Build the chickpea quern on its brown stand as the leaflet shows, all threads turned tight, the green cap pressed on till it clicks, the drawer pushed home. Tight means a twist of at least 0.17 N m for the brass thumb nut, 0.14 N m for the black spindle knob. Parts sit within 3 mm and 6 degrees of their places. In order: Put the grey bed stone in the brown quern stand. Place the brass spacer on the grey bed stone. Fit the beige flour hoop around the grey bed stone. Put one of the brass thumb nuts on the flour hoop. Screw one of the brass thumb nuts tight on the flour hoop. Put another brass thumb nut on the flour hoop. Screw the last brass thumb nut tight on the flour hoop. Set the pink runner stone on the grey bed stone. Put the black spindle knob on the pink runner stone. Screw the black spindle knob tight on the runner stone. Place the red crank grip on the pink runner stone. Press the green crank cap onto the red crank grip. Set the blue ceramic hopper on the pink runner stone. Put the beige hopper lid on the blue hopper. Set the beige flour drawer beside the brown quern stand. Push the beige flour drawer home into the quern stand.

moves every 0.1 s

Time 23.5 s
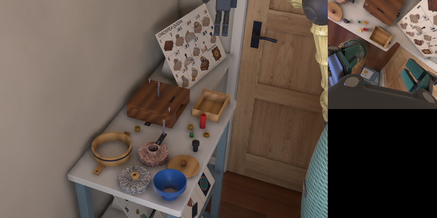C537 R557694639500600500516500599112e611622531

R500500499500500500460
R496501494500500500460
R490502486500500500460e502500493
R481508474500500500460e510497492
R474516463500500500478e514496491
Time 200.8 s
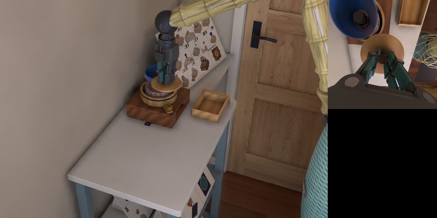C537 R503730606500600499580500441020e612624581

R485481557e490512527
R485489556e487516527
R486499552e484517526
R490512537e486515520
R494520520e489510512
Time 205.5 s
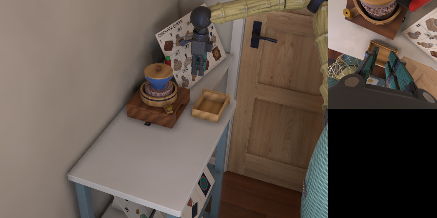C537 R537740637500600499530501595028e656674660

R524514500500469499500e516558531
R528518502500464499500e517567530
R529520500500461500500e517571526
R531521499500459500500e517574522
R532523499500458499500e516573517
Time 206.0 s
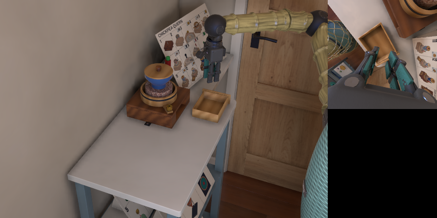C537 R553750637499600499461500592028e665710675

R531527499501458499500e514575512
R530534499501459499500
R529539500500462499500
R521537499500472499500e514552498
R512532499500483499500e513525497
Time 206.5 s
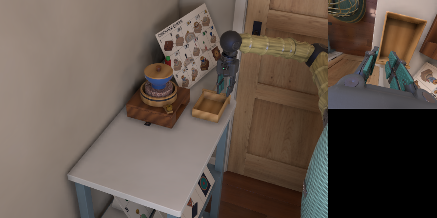C537 R568767637499600500411499546028e674749678

R505519499500492499500
R502506498
hold
hold
R500510499
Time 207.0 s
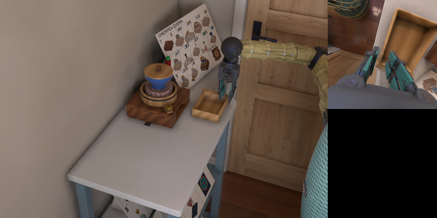C537 R569772637500600500408500540028e676751677

R500521499e506501499
R500525498
R500522498
R500512498500500500500
hold
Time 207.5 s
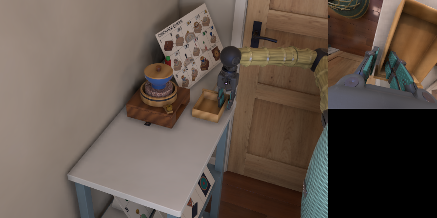C537 R569783637500600499408500540028e679753677

hold
R500500500500500500472
hold
hold
R500499499
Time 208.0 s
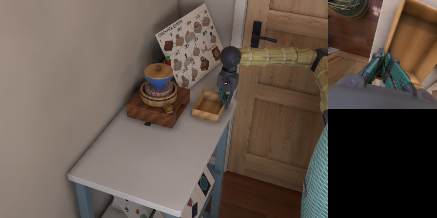C537 R569783637500600499408500540004e679753677

hold
hold
R500488499500501500500
R499475497500503500500
R494460490500511500500
R488451481500520500500
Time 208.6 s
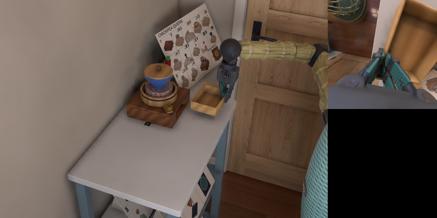C537 R567771634500600499414501551005e675747678

R482457472501531500500
R478469466501539501500
R476481463501541501500e470454498
R476489463500542501500e471458496
R476498464500543501500
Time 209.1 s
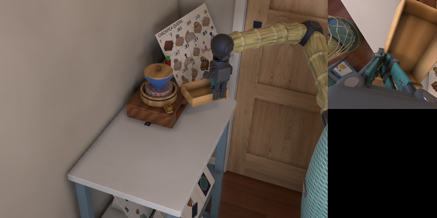C537 R557758618501600501462499593005e659719677

R476502464500544502500
R476508463500543502500
R477514465500541501500
R483522474500531501500e471481490
R491531487500516501500e482500497
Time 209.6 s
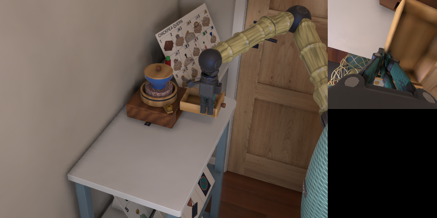C537 R545764600502600502535498594004e640699671

R497536496499506501500
R500535499
R501526500
R500511500
R501502500
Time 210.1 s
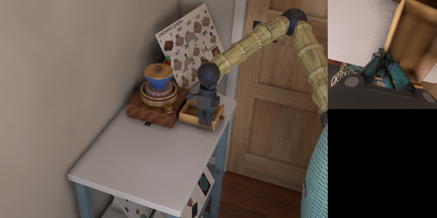C537 R544779599501600501540499592004e637703671

hold
hold
R495499501
R490499503
R488499504
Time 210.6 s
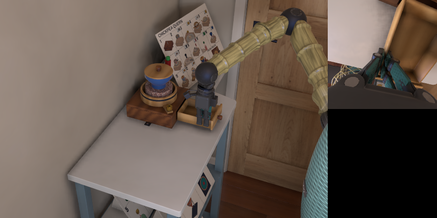C537 R541779600501600500540499592004e636702671

R490499504500500501500
R494499502
hold
hold
hold
R490499504
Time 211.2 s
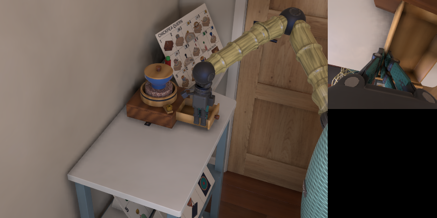C537 R539779601500600500540500592004e635702671

R480499508e487497496
R474499510
R474500511
R476499510
R479499508
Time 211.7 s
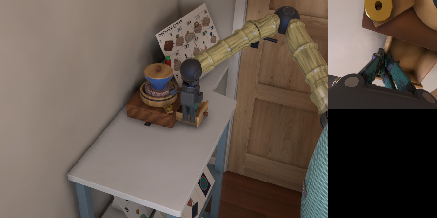C537 R527779607500600500540500592004e627699668

R484500506
R490501504
R496501501
hold
hold
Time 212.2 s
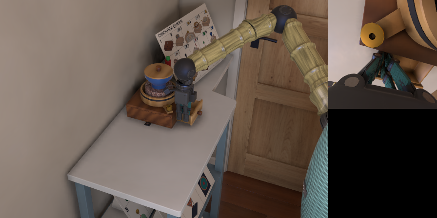C537 R522780609500600501540499592004e624697666

R500500499500500500528
hold
hold
hold
hold
hold
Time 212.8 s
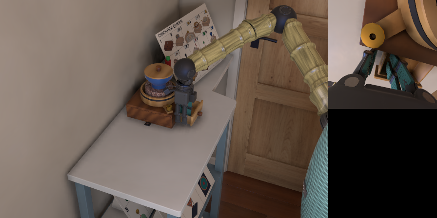C537 R522780609500600501540499592034e624697666

R500487500e503500501
R501475500e505497500
R503473500
R508479500
R522486503
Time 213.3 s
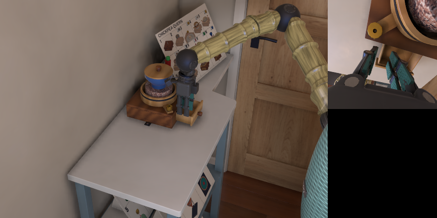C537 R523770609500600501540500592034e627696667

R537492507
R547497510499500500500e545530519
R547501509
R534508506
R518513503
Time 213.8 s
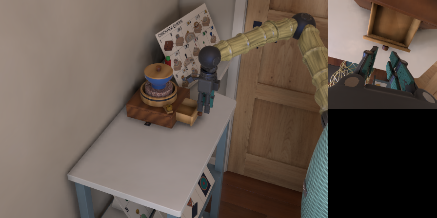C537 R545770614499600499540501592034e648709675

R505517501
R498518501
R491513503
R485507506
R480501508
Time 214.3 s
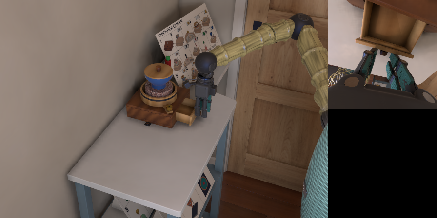C537 R541777616500600500540500592034e646710675

R477499509
R476499509500500501500e485492496
R477499509e485494496
R481499508e487494496
R486499505e491495497
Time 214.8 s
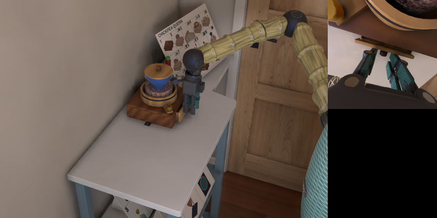C537 R529777621500600499540501592034e638705672

R491499503e494497498
R493499502e494498498
hold
R498500501
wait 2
R508500496
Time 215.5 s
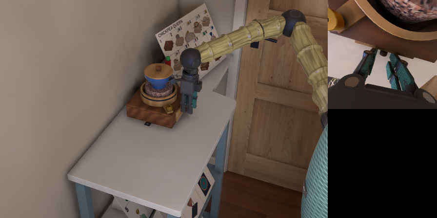C537 R528776622500600499540501592034e636704672

R519499492
R530494488
R534486485500500500540
R533473485500500500540
R529460486500500499540e521505504
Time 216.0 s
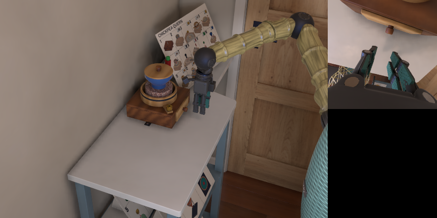C537 R542771616498600500540501592048e647709674

R525451488500500499540
R520448491500500499518
R516446492
R513447493
R509455495
